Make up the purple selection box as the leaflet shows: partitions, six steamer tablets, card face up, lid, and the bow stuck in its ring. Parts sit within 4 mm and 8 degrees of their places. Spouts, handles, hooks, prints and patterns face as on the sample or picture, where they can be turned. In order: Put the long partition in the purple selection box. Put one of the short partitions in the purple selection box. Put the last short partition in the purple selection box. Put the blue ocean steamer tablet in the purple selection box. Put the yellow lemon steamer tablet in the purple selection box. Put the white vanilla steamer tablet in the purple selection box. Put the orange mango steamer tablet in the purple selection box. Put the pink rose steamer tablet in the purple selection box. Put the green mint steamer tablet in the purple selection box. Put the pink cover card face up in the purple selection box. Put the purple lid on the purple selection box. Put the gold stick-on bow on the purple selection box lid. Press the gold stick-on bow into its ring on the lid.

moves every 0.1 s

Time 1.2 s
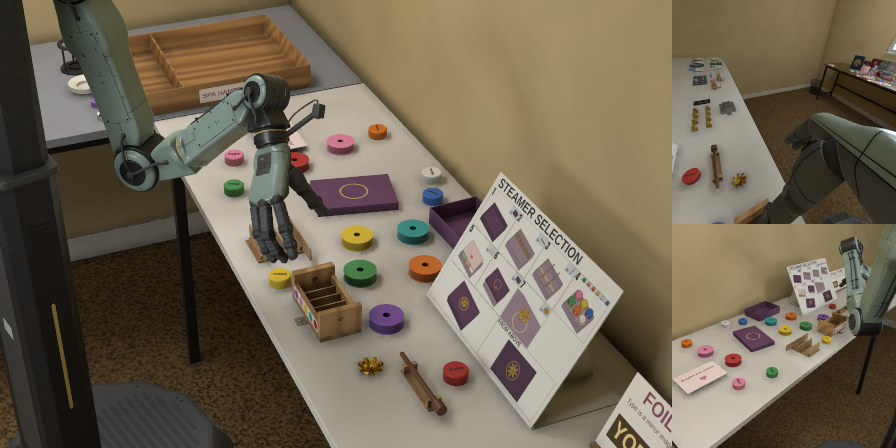C534 R485785671546588487459509409115t519487648i527625649m505626650r484626645e403785733

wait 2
Ri501500500m501500500r500488501
Ri502500500m502500500r500451492
Ri503500500m502500500r502430465
Rm502500500r503439438
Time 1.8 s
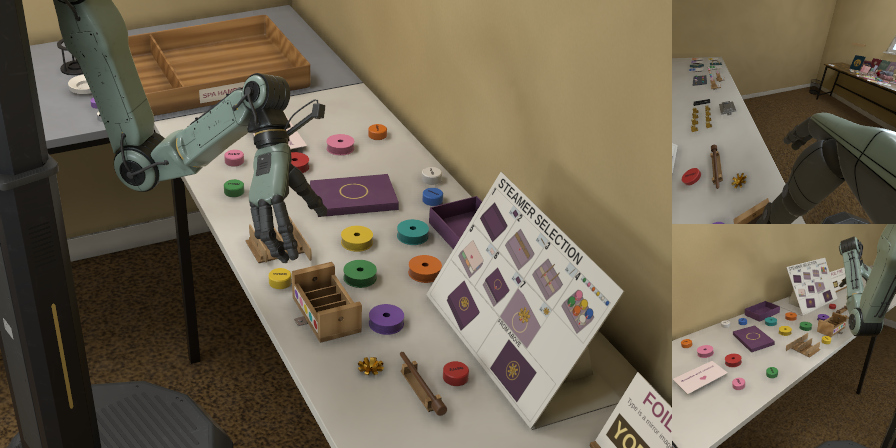C534 R485785671546588487459509409115t519487648i529625649m507626650r483577636e403785733

Rr504471444
hold
hold
hold
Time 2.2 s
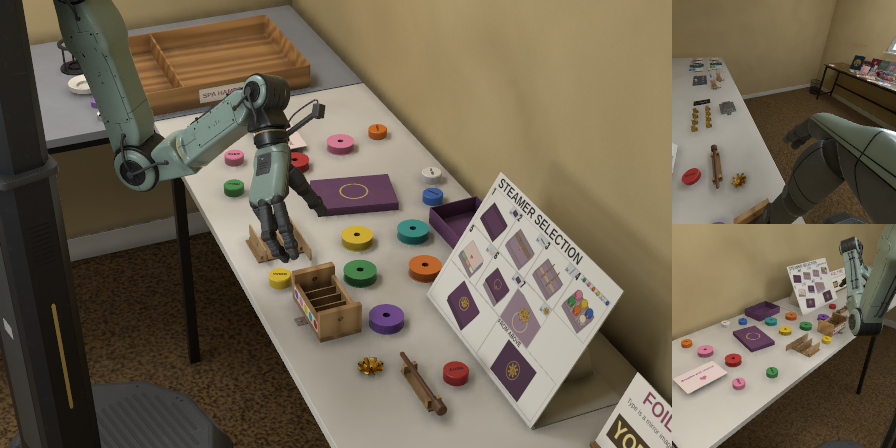C534 R485785671546588487459509409115t519487647i530625649m508626650r487548581e403785733

Rr500500499 B504500500
B514500500
B527500501
B538500501
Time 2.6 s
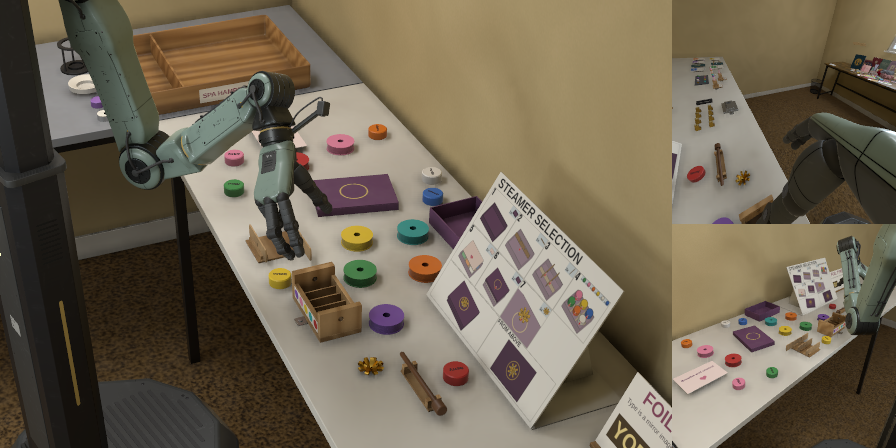C534 R489785674547588488459509409115t519487647i530625649m508626650r487548580e408785737

B547500501
B552500502
B553500502
B550500502
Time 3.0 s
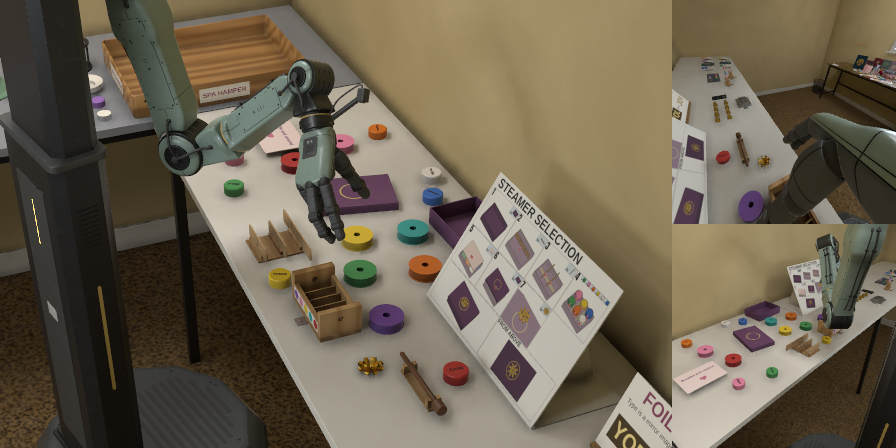C534 R508785688546588488459509409115t519487647i530625649m508626650r487548580e425785750

B543500501
B533500501
B520500500
B508500500
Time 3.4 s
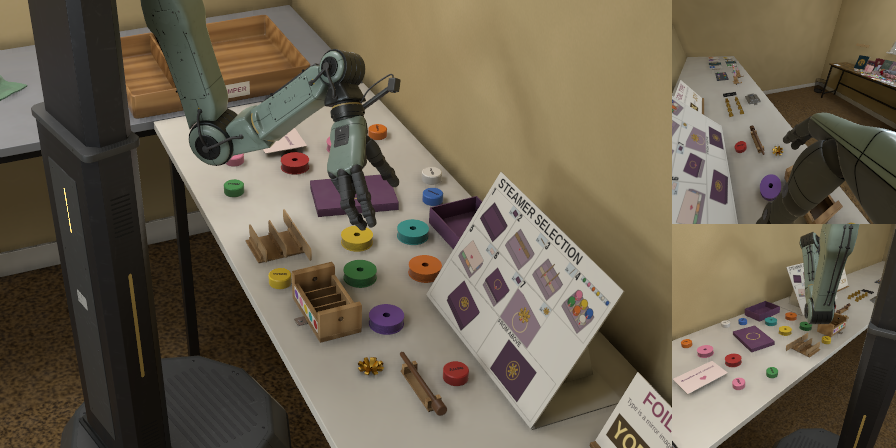C534 R521785698546588487459508409115t519487647i530625649m508626650r487548580e437785759

hold
hold
hold
hold
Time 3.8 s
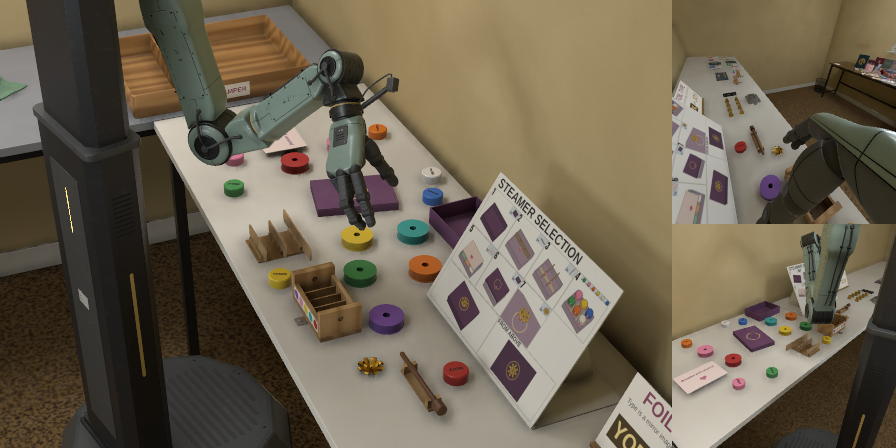C534 R520785697547588488459509409115t519487647i530625649m508626650r487548580e438785759

hold
hold
hold
hold
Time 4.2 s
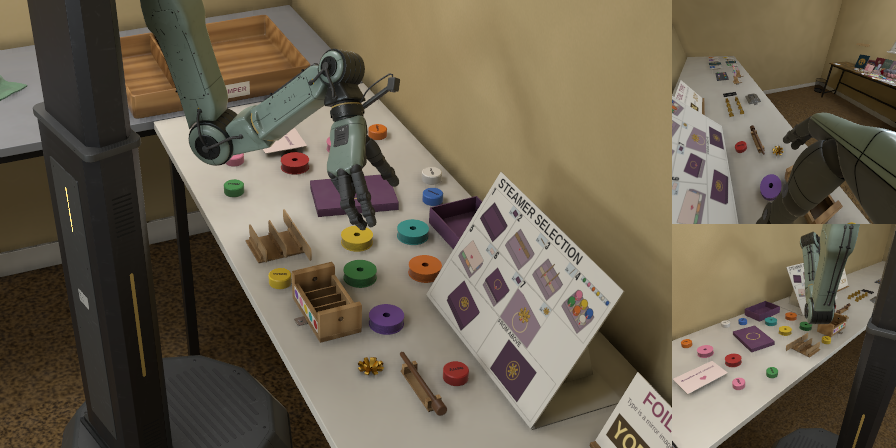C534 R520785697546588488459509409115t519487647i530625649m508626650r487548580e438785759

hold
R499501502500498500500t500502501i500495501m500498500
R497503503500495501500t500505501i500492501m500494500
R495505505500492502500t500509501i500490500m500491500
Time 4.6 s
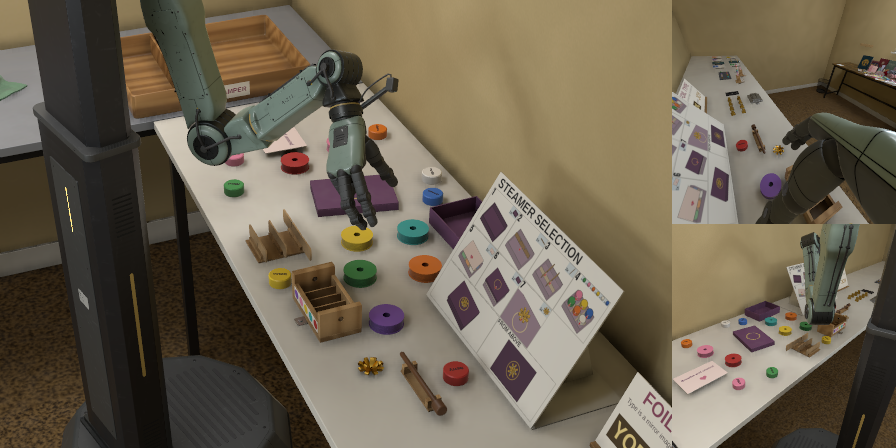C534 R520786698546588489463508408114t520488648i530620650m508623650r487548580e436785759

R493507508501488503500t500511501i500490500m500490500
R491509510501485503500t500510501i500490500m500490500
R490510511500483503500t500506500i500490500m500489500
R490511512500482504500t500504499i500489500m500489500
